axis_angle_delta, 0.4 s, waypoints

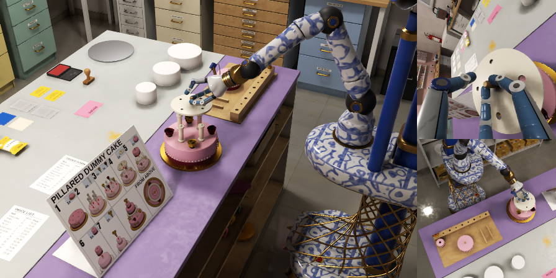R 631 285 239, 77 33 -54, -50 -21 -84, 21, tips 0 -30 146, 13 5 147, -12 5 147. Base. Camera -163 1659 1245, 37 -71 -60, -88 -47 0

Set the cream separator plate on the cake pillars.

position: -0.6 2.8 -2.4; rotation: 0.06 -0.13 0.99 2.7; gripper: 0.7; thumb: 0.0 0.0 0.0; index: -1.5 -0.2 -0.7; middle: 1.5 -0.2 -0.8
base: 0.0 0.0 0.0
